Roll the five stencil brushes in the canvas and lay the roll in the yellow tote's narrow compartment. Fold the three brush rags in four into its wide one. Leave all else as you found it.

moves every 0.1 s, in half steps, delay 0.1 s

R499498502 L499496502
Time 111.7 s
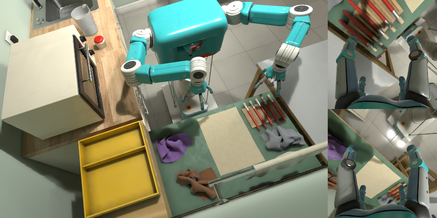C561 R513710377499600500597501526126t500427623i572500623m500572623r428500623e443668389 L603719394500600501403500475126t500573623i573500623m500427623r427500623e639676456

E491501
E467503
E434507
E402510
R499496502 L499498502 E379513
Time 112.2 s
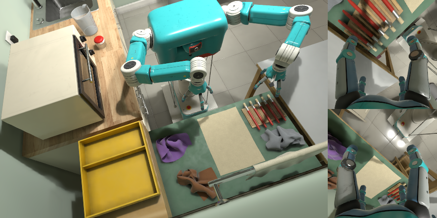C561 R513710377499600500597501526126t500427623i572500623m500572623r428500623e443668389 L603719394500600501403500475126t500573623i573500623m500427623r427500623e639676456

E370513
E377513
E398511
E432507
hold
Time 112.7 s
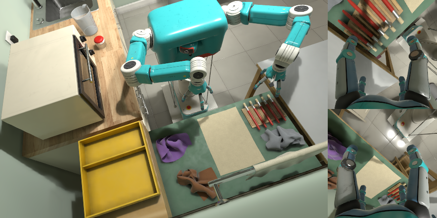C561 R513710377499600500597501526126t500427623i572500623m500572623r428500623e443668389 L603719394500600501403500475126t500573623i573500623m500427623r427500623e639676456

hold
hold
hold
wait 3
R501494502 L501494502
R501488502e502502499 L501486502e500498500
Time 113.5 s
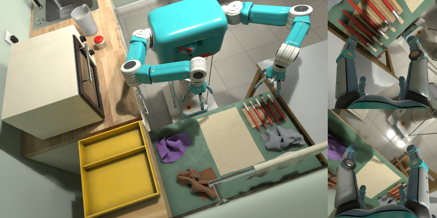C561 R513710377499600500597501526126t500427623i572500623m500572623r428500623e443668389 L603719394500600501403500475126t500573623i573500623m500427623r427500623e639676456

R499478503e502498499 L499478503e500492500
R499470503e502490499 L499470503e497484499
R499462503e503480501 L499462503e498476501
R499456503e503472503 L499456503e496470501
R501450502e504466505 L501450502e496462501
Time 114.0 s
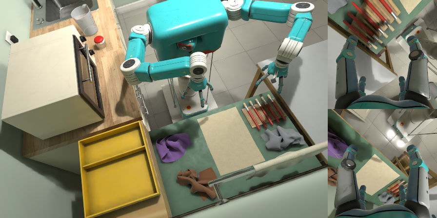C561 R513701377499600500597501526126t500427623i572500623m500572623r428500623e443664389 L603710394500600501403500475126t500573623i573500623m500427623r427500623e638671456

R501444502e504462505 L501444502e494460502
R499440503e504462505 L499440503e494458500
R499444503498500501500e504462505 L499446503e494460500
R501452502e502464506 L498454501e496464501
R501460502e501468504 L500460500e496468501
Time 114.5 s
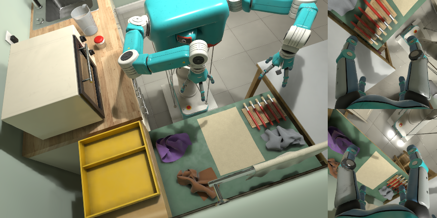C561 R513687378499600500597501526126t500427623i572500623m500572623r428500623e445653391 L603696394500600501403500475126t500573623i573500623m500427623r427500623e637659456

R498458501e501468504 L501458502e499466503
R499458503e501466504 L499456503e498464501
R501458502e501464504 L499456503e496462501
R501458502e501466504 L500458500e498466501
R498456501e501466502 L500456500e498466501
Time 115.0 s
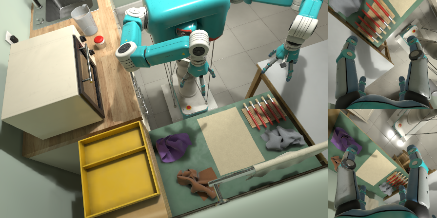C561 R513676377499600500597501526126t500427623i572500623m500572623r428500623e446643392 L603685394500600501403500475126t500573623i573500623m500427623r427500623e636649456

R498454501e501464502 L499454503e498462501
R499454503e501462504 L499454503e498460501
R501458504e503464503 L499458503e498464501
R501462502e503468501 L499462503e498468501
R500456500e501466502 L501456502e498464501
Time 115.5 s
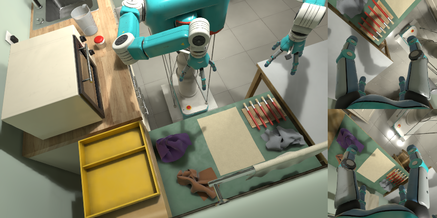C561 R513664377499600500597501526126t500427623i572500623m500572623r428500623e446633392 L603673394500600501403500475126t500573623i573500623m500427623r427500623e635639456

R498454501e501464502 L501454502e497462499
R499456503e501464502 L499456503e497464499
R501456502e503466501 L499458503e497466499
R501456502e503466501 L500456500e497464499
R499456503e503466501 L500454500e497464499
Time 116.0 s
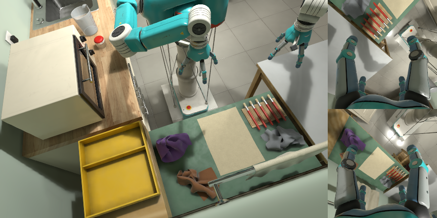C561 R513653377499600500597501526126t500427623i572500623m500572623r428500623e447623393 L604662394500600501403500475126t500573623i573500623m500427623r427500623e634629456

R499458503e501468502 L499458503e499468498
R499460503e502470499 L499462503e499470498
R501460502e502468499 L499460503e499470498
R501464502e500470500 L499464503e500470500
R499472503e500480500 L499472503e500478500
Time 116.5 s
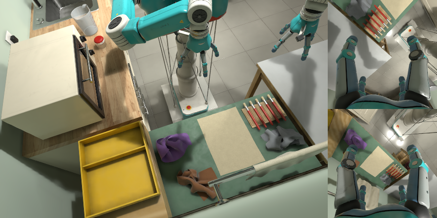C561 R513642377499600500597501526126t500427623i572500623m500572623r428500623e447614393 L603651394500600501403500475126t500573623i573500623m500427623r427500623e634620455

R499482503e502492499 L501480502e499490498
R499490503e502500499 Le499500498
hold
hold
hold
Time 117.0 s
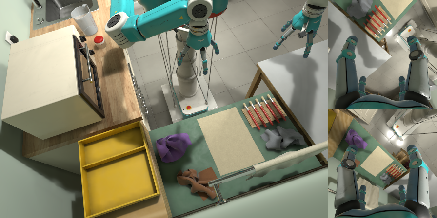C561 R513640377499600500597501526126t500427623i572500623m500572623r428500623e448614393 L604649394500600501403500475126t500573623i573500623m500427623r427500623e634619455

hold
hold
E506512
E519536
L499496503 E533560
E538569
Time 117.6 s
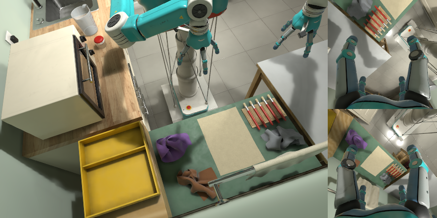C561 R513640377499600500597501526126t500427623i572500623m500572623r428500623e448613393 L604649394500600501403500475126t500573623i573500623m500427623r427500623e634619455

E531555
hold
hold
hold
hold
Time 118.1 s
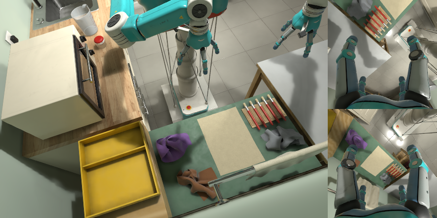C561 R513640377499600500597501526126t500427623i572500623m500572623r428500623e448613393 L603649394500600501403500475126t500573623i573500623m500427623r427500623e634619455

hold
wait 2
B503500500
B512500500
R502498498502500500500 B524500500
B535500499
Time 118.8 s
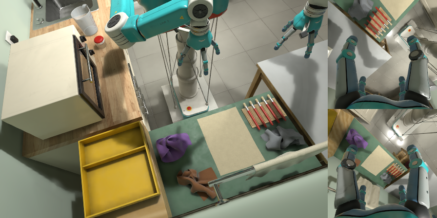C561 R514640373499600500597501526126t500427623i572500623m500572623r428500623e449613387 L605649389500600500403500475126t500573623i573500623m500427623r427500623e635619450

B544500499
B552500499
B559500498
B563500498
B564500498
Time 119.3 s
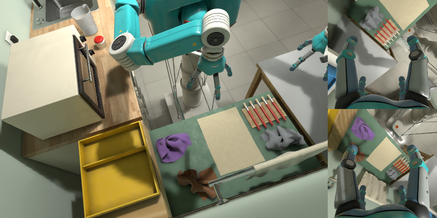C561 R522640343499600500597501526126t500427623i572500623m500572623r428500623e457613359 L612649359500600501403500475126t500573623i573500623m500427623r427500623e643619421

B562500498
B558499498
B551499499
B543499502
B534499503
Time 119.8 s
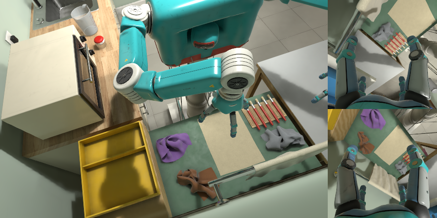C561 R528640314499600500597501524126t500427623i572500623m500572623r428500623e463613331 L619649329500600501403500476126t500573623i573500623m500427623r427500623e650619391

B522499503
B510499503
hold
hold
hold
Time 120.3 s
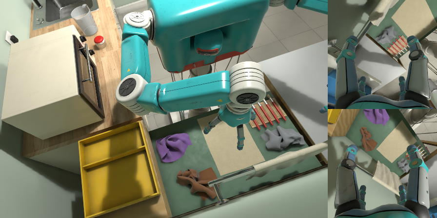C561 R530640309499600500597501525126t500427623i572500623m500572623r428500623e465613324 L621649325500600501403500476126t500573623i573500623m500427623r427500623e652619386

hold
hold
hold
hold
hold
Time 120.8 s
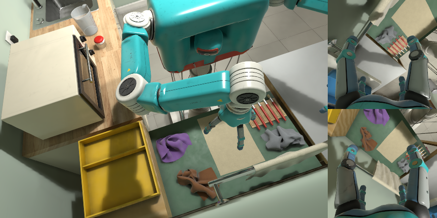C561 R530640309499600500597501525126t500427623i572500623m500572623r428500623e465613325 L621649325500600501403500476126t500573623i573500623m500427623r427500623e651619386

hold
E501501
E516517
E542545
E569575
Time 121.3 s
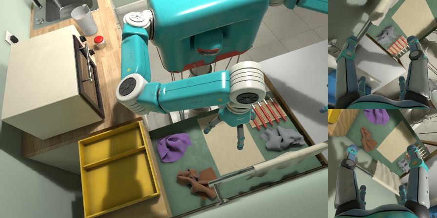C561 R530640309499600500597501525126t500427623i572500623m500572623r428500623e465613325 L621649325500600501403500476126t500573623i573500623m500427623r427500623e651619386

E584591
E579586
E555559
hold
hold
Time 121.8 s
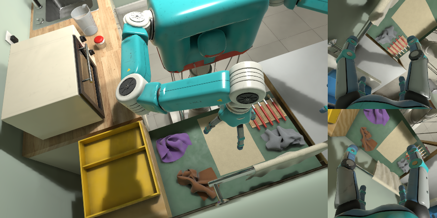C561 R530640309499600500597501525126t500427623i572500623m500572623r428500623e465613325 L621649325500600501403500476126t500573623i573500623m500427623r427500623e651619386

hold
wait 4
Li503500499r497500499
Li510500495r490500495
Li515500492r485500492
Li514500492r486500492
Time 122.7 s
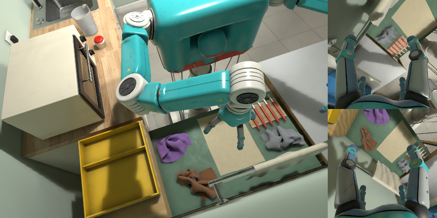C561 R530640309499600500597501525126t500427623i572500623m500572623r428500623e465613325 L621649325500600501403500476126t500573623i580500620m500427623r420500620e651619386

Li511500493r489500493
Li510500492r490500492
Li508500493r492500493
hold
Lt500497500m500503500
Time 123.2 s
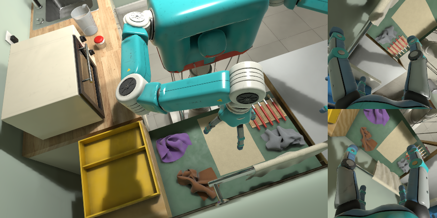C561 R530640309499600500597501525126t500427623i572500623m500572623r428500623e465613325 L621649325500600501403500476126t500573623i595500609m500427623r405500609e651619386

L497502505500508500500t500489500m500511500e504496507
L491508510500516500500t500488500m500512500e505488505
L489512512500520500500t500489500m500511500e508488510
L489512512498520499500t500492500m500511500e508486510
L491514512500520500500t500494500m500511500e506492510
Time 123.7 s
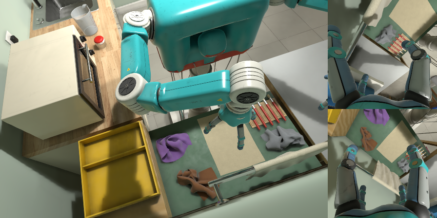C561 R530640309499600500597501525126t500427623i572500623m500572623r428500623e465613325 L619652327500600501401500489104t500559623i596500608m500442623r404500608e653616388

L491512510500520500500t500495500m500511500
L489514512500522500500t500495500m500511500
L488512513500522500500t500494500m500511500
L488516513500524500500t500493500m500511500
L488518513500524500500t500492500m500512500
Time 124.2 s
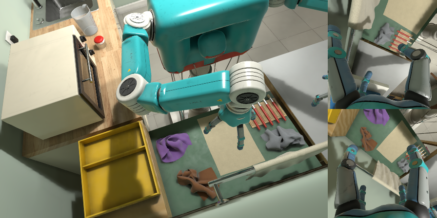C561 R530640309499600500597501525126t500427623i572500623m500572623r428500623e465614325 L616658330500600501401500513076t500549624i596500608m500459624r404500608e654617389

L488518513500524500500t500492500m500512500
L488516513500524500500t500492500m500512500
L486518515500526500500t500489500m500513500
L486520515500528500500t500488500m500513500
L486522515500528500500t500487500m500506500
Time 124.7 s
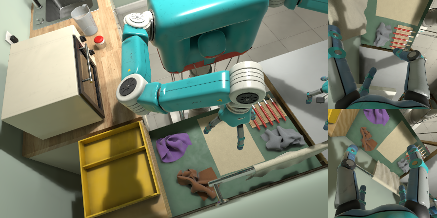C561 R530640309499600500597501525126t500427623i572500623m500572623r428500623e465614325 L613663333501600501406500535048t500536624i596500608m500474624r404500608e655621390

L486522515499528502500t500487499m500507499
L486522515499530502500t500487499
L487522517500532500500t500495498i500500501m500511496r500500501
L485526519500532500500t500499500m500502500
L483526516500532500500t500498499m500504498
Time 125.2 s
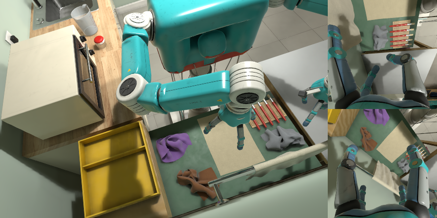C561 R530640309499600500597501525126t500427623i572500623m500572623r428500623e465614325 L608671337500600501422500563025t500522622i596500608m500484622r404500608e656625391

L483526516500534500500t500489496i496500503m500512494r504500503
L485528517500534500500t500497501i499500500m500498501r501500500
L485530519498534499500t500497499i499500501m500505498r501500501
L485530519500536500500t500503503i503500498m500491504r497500498
L485530519500536500500
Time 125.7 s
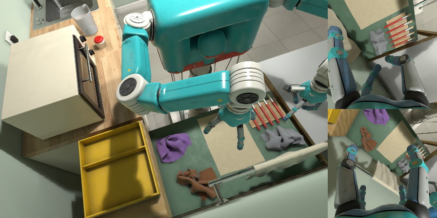C561 R530640309499600500597501525126t500427623i572500623m500572623r428500623e465614325 L605679341500600500445500583016t500517622i596500609m500488620r404500609e656629392

L483530518500536500500
L483530518500536500500m500497501
L485532519500536500500
L485532519500536500500
L485532519500538500500
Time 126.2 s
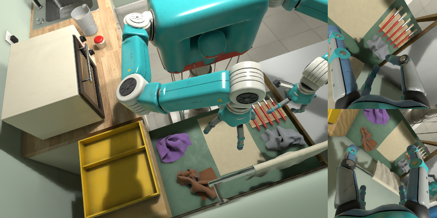C561 R530640309499600500597501525126t500427623i572500623m500572623r428500623e465614325 L600688346500600500477500597024t500518623i596500609m500482623r404500609e656634393

L485534519500538500500
L485534519500536500500
L485532519500536500500
L485532519500536500500
L485532517498534500500
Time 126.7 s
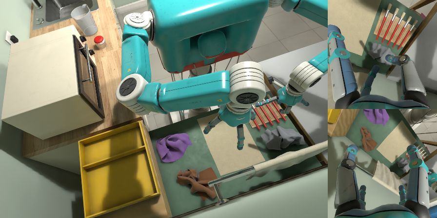C561 R530640309499600500597501525126t500427623i572500623m500572623r428500623e465614325 L596698351500600500513500599024t500518623i596500609m500482623r404500609e655639393

L485534517500534500500
L487532517500534500500
L488532515500534500500
L487532517500532500500
L487532517500530500500
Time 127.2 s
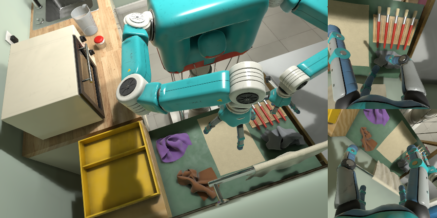C561 R530640309499600500597501525126t500427623i572500623m500572623r428500623e465614325 L592708355500600500544500590024t500518623i596500609m500482623r404500609e654644393

L488530515500530500500
L488528513500530500500
L488528513498530500500
L490528514500528500500
L490526514500526500500
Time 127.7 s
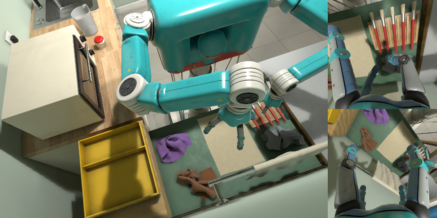C561 R530640309499600500597501525126t500427623i572500623m500572623r428500623e465614325 L589718359500600500569500572024t500518623i596500609m500482623r404500609e652649393

L491526512500526500500
L490526514500526498500
L490524514500524500500
L491524512500522500500
L493522511498522500500
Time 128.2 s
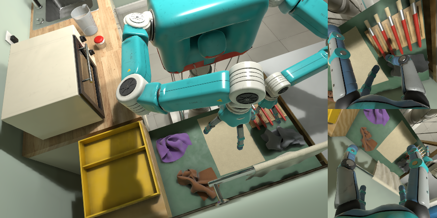C561 R530640309499600500597501525126t500427623i572500623m500572623r428500623e465614325 L587724362500600500583500556024t500518623i596500609m500482623r404500609e650652392

L493522513500522500500
L491522512500522500500
L491522510500522500500
L493520511500520500500
L493520511500520500500
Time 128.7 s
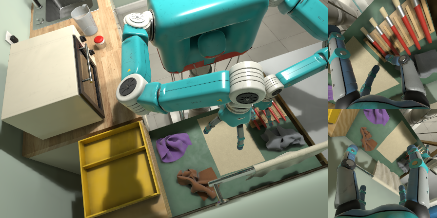C561 R530640309499600500597501525126t500427623i572500623m500572623r428500623e465614325 L585732365500600500594500535024t500518623i596500609m500482623r404500609e648655392

L493520511500520500500
L496512507500512500500
L499504504500504500500
hold
hold
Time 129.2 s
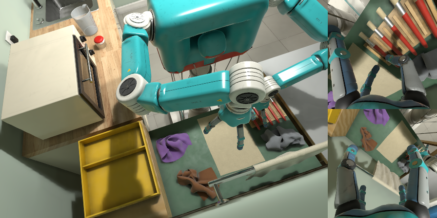C561 R530640309499600500597501525126t500427623i572500623m500572623r428500623e465614325 L584735366500600500596500528024t500518623i596500609m500482623r404500609e647657392

hold
hold
L500496502
L500494502
L500494502
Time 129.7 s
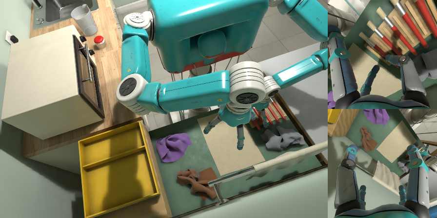C561 R530640309499600500597501525126t500427623i572500623m500572623r428500623e465614325 L584734366500600500596500528024t500518623i596500609m500482623r404500609e647657392

hold
hold
L500516502
L500536502
L499544504
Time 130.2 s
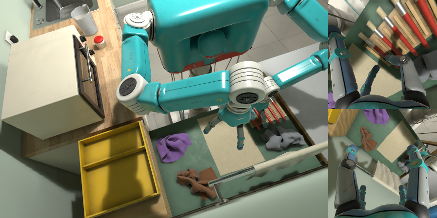C561 R530640309499600500597501525126t500427623i572500623m500572623r428500623e465614325 L584738366500600500596500528024t500518623i596500609m500482623r404500609e647659392

L499544504
L500540502
L500532502
L500520502
L500512500
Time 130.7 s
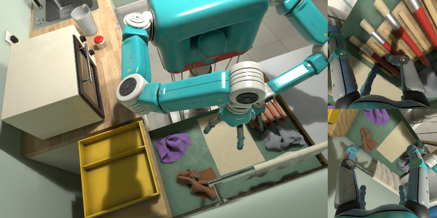C561 R530640309499600500597501525126t500427623i572500623m500572623r428500623e465614325 L584748366500600500596500528023t500518623i596500609m500482623r404500609e644664393

hold
Lt500501500
hold
Lm500499501
Lt500497501m500502501
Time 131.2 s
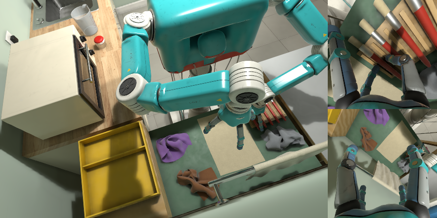C561 R530640309499600500597501525126t500427623i572500623m500572623r428500623e465614325 L583748366500600500596500528024t500519623i596500609m500482622r404500609e644664393

Lm500503501
Lt500496501m500504501
Lt500494500m500505500
Lt500493499m500506499
Lt500492499m500507499
